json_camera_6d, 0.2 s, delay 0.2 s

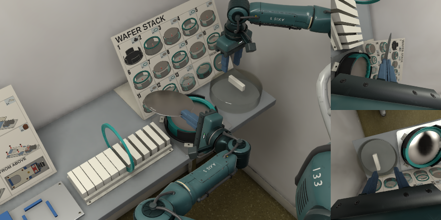R 213 -148 1310, 1 67 74, -78 47 -41, 44. L 59 14 1156, -60 -47 65, 10 -85 -52, 0. Base. Camera 1920, -2 -67 -74
{"right": {"position": [0.213, -0.148, 1.310], "rotation": [0.623, 0.576, -0.529, -0.782, 0.470, -0.409], "gripper": 0.044}, "left": {"position": [0.059, 0.014, 1.156], "rotation": [-0.794, 0.241, -0.559, 0.105, -0.851, -0.515], "gripper": 0.000}, "base": [0.000, 0.000, 0.000]}

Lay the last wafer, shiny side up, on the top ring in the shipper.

{"right": {"position": [0.213, -0.148, 1.310], "rotation": [0.623, 0.576, -0.529, -0.782, 0.469, -0.410], "gripper": 0.044}, "left": {"position": [0.113, 0.023, 1.226], "rotation": [-0.800, 0.438, -0.409, -0.097, -0.767, -0.634], "gripper": 0.000}, "base": [0.000, 0.000, 0.000]}
